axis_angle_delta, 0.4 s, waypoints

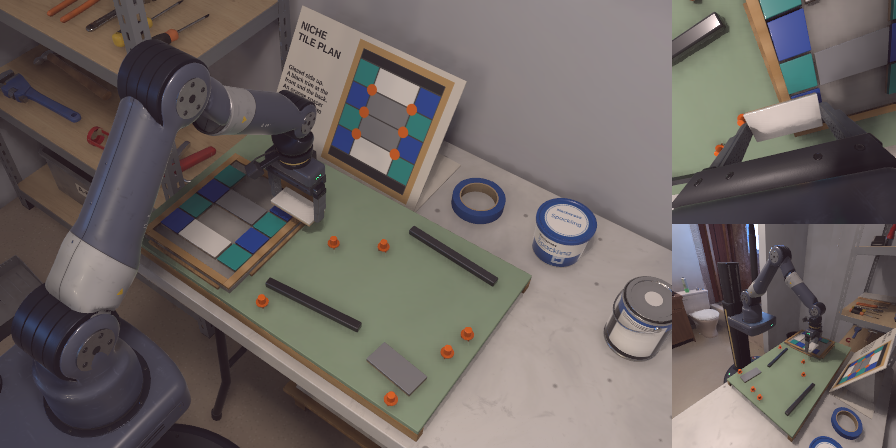R 568 7 855, 0 0 -100, 3 100 0, 98. Base. Camera -158 -632 1917, 52 39 -76, 60 -80 0

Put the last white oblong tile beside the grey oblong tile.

position: 0.9 9.4 -1.6; rotation: 0.42 -0.22 0.88 0.8; gripper: 9.0
base: 0.0 0.0 0.0
